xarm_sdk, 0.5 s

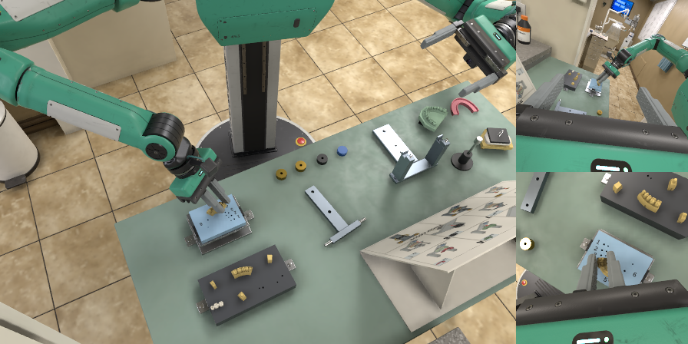R 519 -166 87, 31 44 -84, 81 -59 -1, 15. L 430 293 332, 33 -94 -7, -92 -34 20, 110. Base. Camera 954 -160 899, -52 9 -85, 17 99 0
right.set_servo_cartesian([519.0, -166.1, 86.7, -179.6, -32.4, 53.9])
right.set_gripper_position(117)
left.set_servo_cartesian([429.8, 293.2, 331.6, 109.2, -77.8, 0.5])
left.set_gripper_position(850)
base.move(0.0, 0.0, 0.0)

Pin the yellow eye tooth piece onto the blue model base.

right.set_servo_cartesian([519.1, -164.0, 75.1, -179.6, -32.4, 54.0])
right.set_gripper_position(0)
left.set_servo_cartesian([429.8, 293.1, 331.6, 109.3, -77.8, 0.3])
base.move(0.0, -0.1, 0.0)
